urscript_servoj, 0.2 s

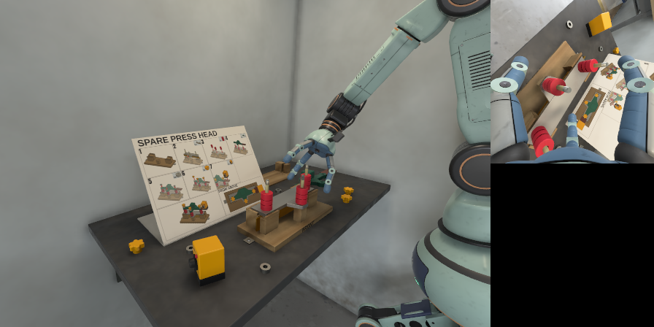R joints 15 -1 133 66 52 -66, 364 75 163, 29 63 -72, 95 -9 31, 142, tips 0 -79 147, 71 41 146, -70 41 147. Torso joints 188. Base. Camera 210 729 391, 44 -85 -29, -89 -46 1
servoj([0.2665, -0.0159, 2.3254, 1.1518, 0.9048, -1.1593])
rq_move(0)
set_thumb([0.000, -0.079, 0.147])
set_index([0.071, 0.041, 0.146])
set_middle([-0.070, 0.041, 0.147])
set_torso([0.188])
set_base([0.000, 0.000, 0.0000])

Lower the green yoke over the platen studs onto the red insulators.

set_thumb([0.000, -0.084, 0.147])
set_middle([-0.071, 0.041, 0.146])
